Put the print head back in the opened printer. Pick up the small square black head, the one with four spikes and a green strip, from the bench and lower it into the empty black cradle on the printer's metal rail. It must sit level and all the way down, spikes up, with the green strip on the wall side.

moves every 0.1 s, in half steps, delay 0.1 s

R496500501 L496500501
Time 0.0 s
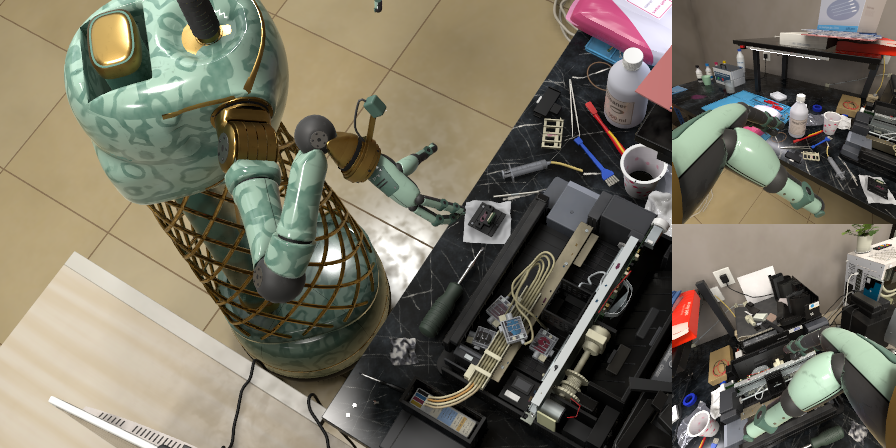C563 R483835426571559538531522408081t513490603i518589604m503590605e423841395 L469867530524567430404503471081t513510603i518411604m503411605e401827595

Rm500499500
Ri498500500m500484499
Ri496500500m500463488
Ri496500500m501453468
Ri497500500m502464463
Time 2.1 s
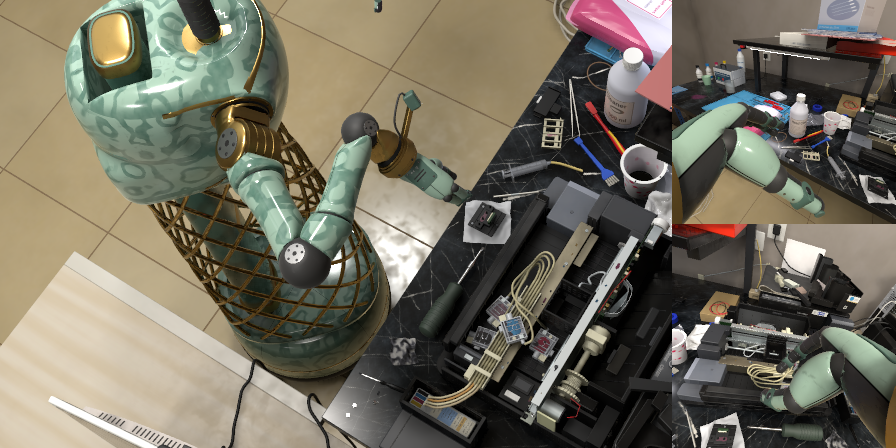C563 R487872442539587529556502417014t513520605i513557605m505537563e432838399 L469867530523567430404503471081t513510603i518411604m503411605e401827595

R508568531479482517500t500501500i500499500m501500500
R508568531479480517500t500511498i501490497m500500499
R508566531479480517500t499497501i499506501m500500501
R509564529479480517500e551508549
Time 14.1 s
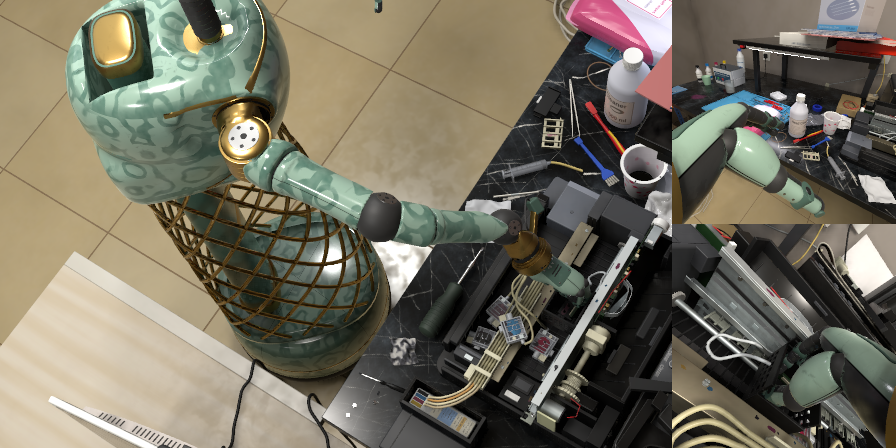C563 R528919412510599494579488440011t515523604i514557606m505538554e457849420 L469867530523567430404503471081t513510603i518411604m503411605e400827596

R489456504495500493500t498478499i499511499m500500505e488482481
R486442508492500490500t499492499i499509499m500499504e482476477
R481430512490500485500t500504501i499504500m500499503e482472475
R474428515486500480500t500508501i500499500e474474472
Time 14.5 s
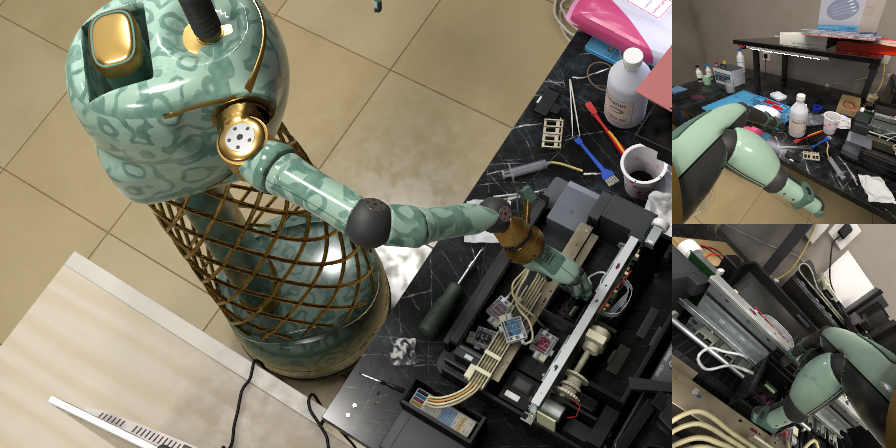C563 R527909413516598490578481441040t512501603i513570605m505537561e453844415 L469867530523567430404503471081t513510603i518411604m503411605e400827596

R465430520482500475500
R459438527481500473500t500504500i500497500
R455448528483500472500
R455460528483500472500
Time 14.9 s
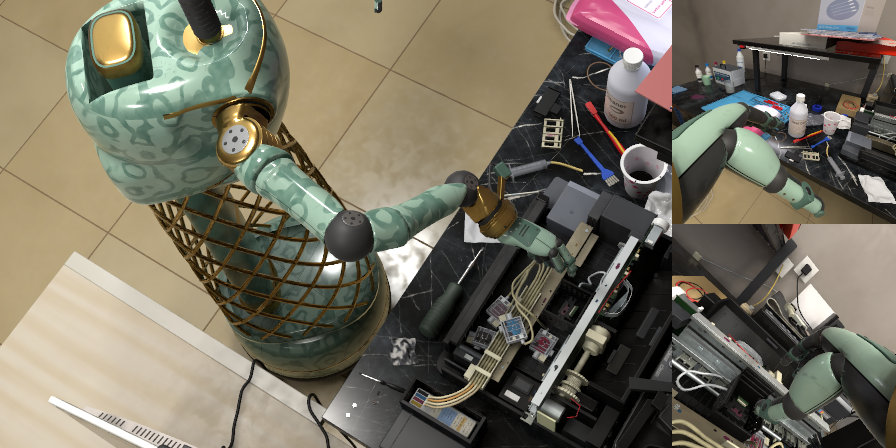C563 R521893417533592478573460445032t513509604i513570605m505537562e447839409 L469867530523567430404503471081t513510603i518411604m503411605e400827595

R456470530483500472500
R461478526485500478500
R469488519487500484500
R480496510
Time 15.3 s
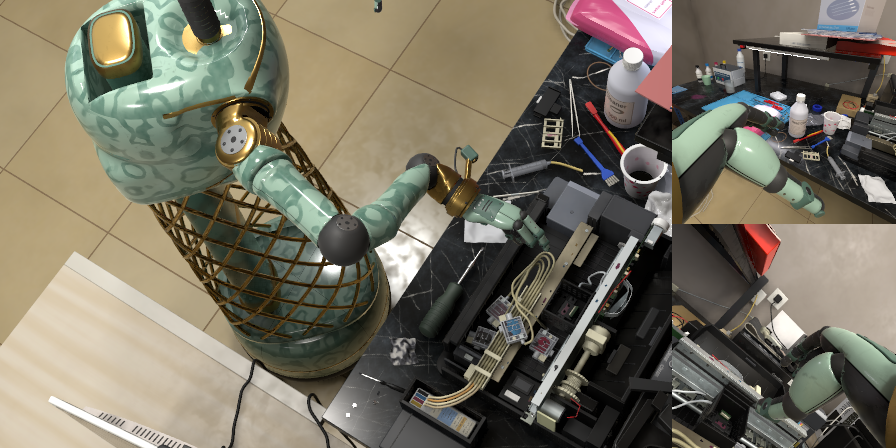C563 R513886422550581468564441450030t512510604i512569605m505537562e446840408 L469867530523567430404503471081t513510603i518411604m503411605e400827595

hold
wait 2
R498498501
hold
R498500501499500498500
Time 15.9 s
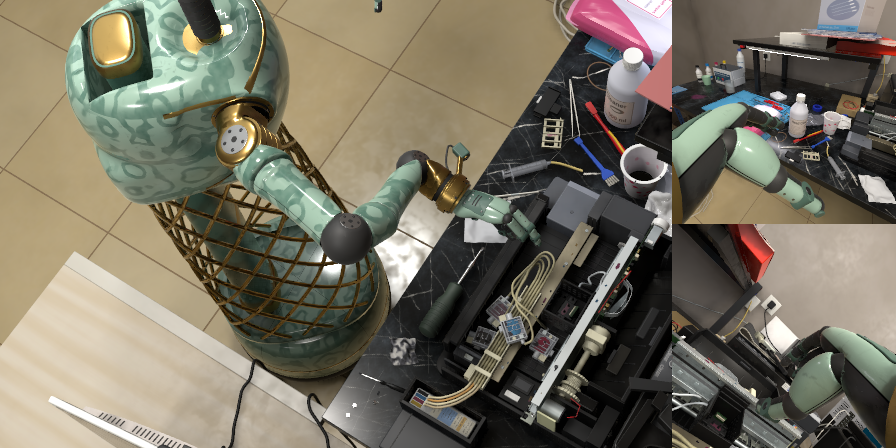C563 R510884424554577465561436453030t512510604i512569605m505537562e446840408 L469867530523567430404503471081t513510603i518411604m503411605e400827595

hold
hold
hold
hold
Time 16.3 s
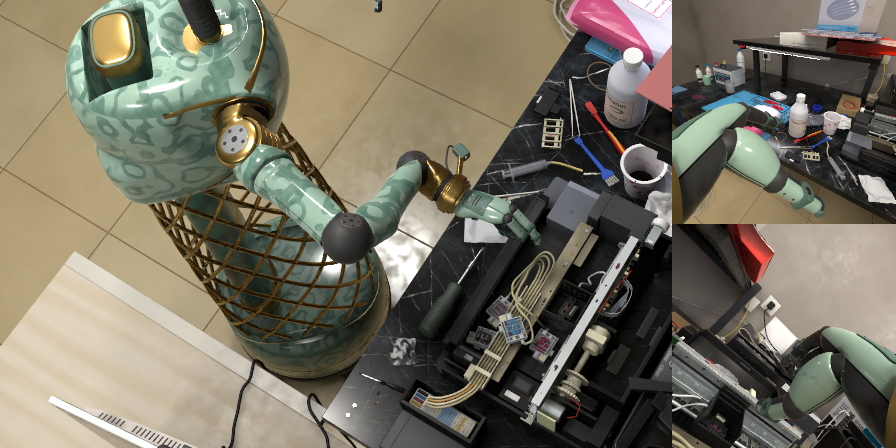C563 R510885424554576465560436453030t512510604i512569605m505537562e447840408 L469867530523567430404503471081t513510603i518411604m503411605e400827595

hold
hold
hold
hold
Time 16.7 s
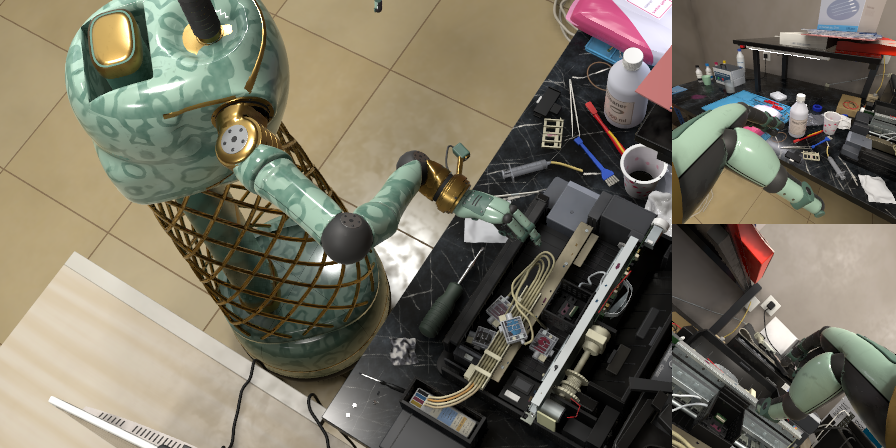C563 R510885424554576465560436453030t512510604i512569605m505537562e447840408 L469867530523567430404503471081t513510603i518411604m503411605e400827595

hold
hold
hold
hold
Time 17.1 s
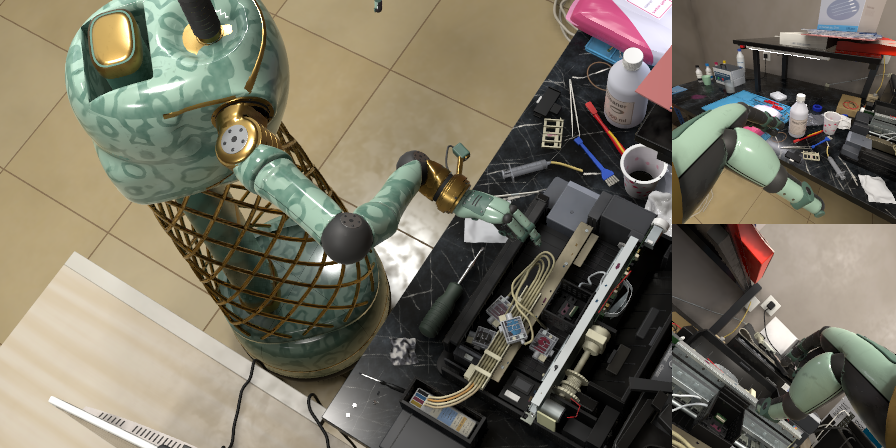C563 R510885424554576465560436453030t512510604i512569605m505537562e447840408 L469867530523567430404503471081t513510603i518411604m503411605e400827595

done
